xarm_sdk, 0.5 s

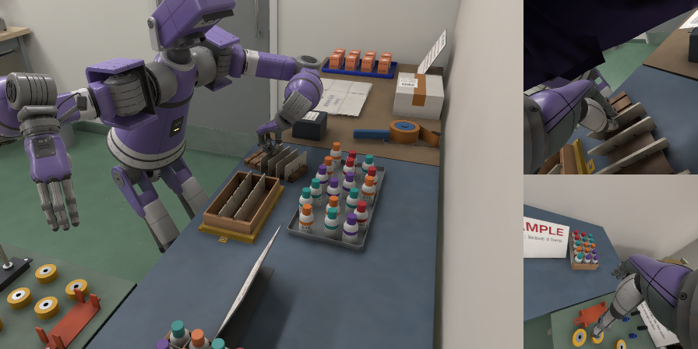R 330 -540 274, 0 0 -100, 86 -50 0, 96, tips 15 -12 123, 21 106 124, 4 106 125, -13 107 122. L 311 163 62, 0 0 -100, 100 -1 0, 0, tips 15 -38 125, 24 -52 126, 7 -53 126, -10 -41 66. Base. Camera 1017 -839 741, -51 68 -53, 81 59 -2
right.set_servo_cartesian([329.9, -539.8, 273.6, 179.9, 0.2, 59.9])
right.set_gripper_position(850)
right.move_thumb(15.0, -12.0, 123.1)
right.move_index(21.1, 105.6, 124.2)
right.move_middle(4.0, 106.3, 125.3)
right.move_ring(-12.5, 106.7, 121.6)
left.set_servo_cartesian([310.8, 163.3, 62.3, 179.9, 0.0, 89.6])
left.set_gripper_position(0)
left.move_thumb(15.0, -37.6, 125.2)
left.move_index(24.0, -52.5, 126.1)
left.move_middle(6.6, -52.7, 126.0)
left.move_ring(-10.2, -40.5, 66.3)
base.move(0.0, 0.0, 0.0)

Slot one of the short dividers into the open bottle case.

right.set_servo_cartesian([330.0, -539.8, 273.5, 179.9, 0.2, 59.9])
left.set_servo_cartesian([312.9, 157.9, 95.5, 179.9, 0.0, 89.6])
left.move_thumb(16.0, -52.1, 120.3)
left.move_index(21.7, -45.8, 123.4)
left.move_middle(6.0, -46.0, 122.3)
left.move_ring(-10.2, -40.6, 60.7)
base.move(0.0, -0.1, 0.0)
